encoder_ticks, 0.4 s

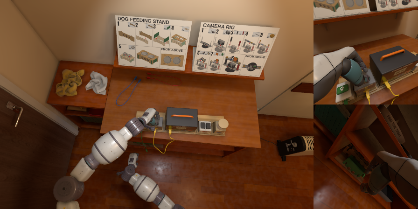R joints 48 21 -37 93 -17 -79 53, 692 -194 411, -5 -27 -96, 95 -32 4, 24, tips 22 28 153, 22 89 155, 9 54 93. L joints 124 -5 -87 63 76 -50 54, 819 -418 917, -19 -38 -90, -90 44 0, 3, tips 21 -41 153, 24 -75 155, 9 -54 93. Torso joints 292. Base. Camera 443 -276 2181, 36 -13 -93, -32 -95 1
2590,2283,1627,3102,1855,1150,2654,24,22,28,153,22,89,155,9,54,93,3464,1988,1063,2765,2917,1478,2665,3,21,-41,153,24,-75,155,9,-54,93,292,0,0,2048

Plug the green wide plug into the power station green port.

2682,2199,1563,2814,1724,1192,2700,23,21,27,153,22,89,155,9,54,93,3464,1988,1063,2766,2918,1477,2665,3,20,-41,153,24,-75,155,9,-54,93,291,0,0,2048
